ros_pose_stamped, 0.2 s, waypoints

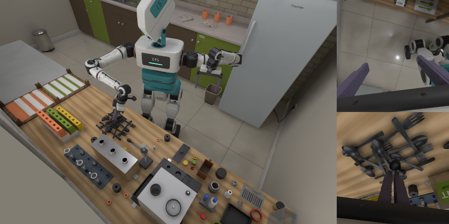R 500 -200 94, 21 -36 -91, 87 49 1, 6. L 199 380 264, 0 0 -100, 0 -100 0, 128. Base. Camera 1148 314 1016, -65 -13 -75, -24 97 4
right_pose: {position: {x: 0.4998, y: -0.1995, z: 0.0937}, orientation: {x: 0.495, y: 0.843, z: -0.104, w: 0.183}}
right_gripper: {position: 0.0059}
left_pose: {position: {x: 0.1995, y: 0.3796, z: 0.2637}, orientation: {x: 1.000, y: 0.001, z: 0.000, w: 0.001}}
left_gripper: {position: 0.1280}
base: {forward: 0.0000, left: 0.0000, turn_left: 0.000}

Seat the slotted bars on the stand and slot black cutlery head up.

right_pose: {position: {x: 0.4980, y: -0.2462, z: 0.1077}, orientation: {x: 0.609, y: 0.781, z: -0.084, w: 0.115}}
right_gripper: {position: 0.0003}
left_pose: {position: {x: 0.1994, y: 0.3796, z: 0.2638}, orientation: {x: 1.000, y: 0.001, z: 0.000, w: 0.000}}
base: {forward: 0.0003, left: 0.0001, turn_left: 0.000}
